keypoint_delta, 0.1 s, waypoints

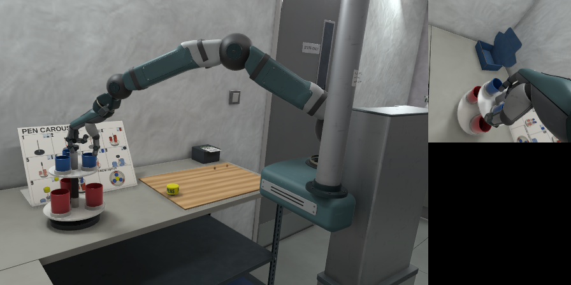R -387 304 1026, 0 100 0, -98 0 18, 40, tips 15 9 124, 14 85 125, 6 43 74. Camera 564, 2 24 97, 100 -7 0

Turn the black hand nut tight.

R494501516504500498496500502t500500500i500500500m500500500
